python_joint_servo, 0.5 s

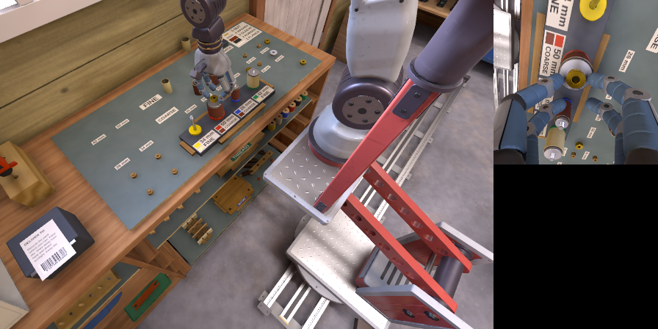R joints -18 16 132 0 32 2, 650 116 937, 0 0 -100, 96 28 0, 29, tips 19 -22 147, 18 23 147, -18 21 146, -18 -22 147. Torso joints 408. Base. Camera 228 465 1444, 32 -38 -87, -75 -66 1
arm.servo_j([-0.306, 0.273, 2.311, -0.004, 0.561, 0.027])
arm.gripper.move(0.029)
arm.move_thumb(0.019, -0.022, 0.147)
arm.move_index(0.018, 0.023, 0.147)
arm.move_middle(-0.018, 0.021, 0.146)
arm.move_ring(-0.018, -0.022, 0.147)
torso.move(0.408)
base.move(0.000, 0.000, 0.000)

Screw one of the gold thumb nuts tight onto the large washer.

arm.servo_j([-0.331, 0.303, 2.263, -0.006, 0.580, -1.064])
arm.move_thumb(0.019, -0.022, 0.146)
arm.move_middle(-0.018, 0.022, 0.146)
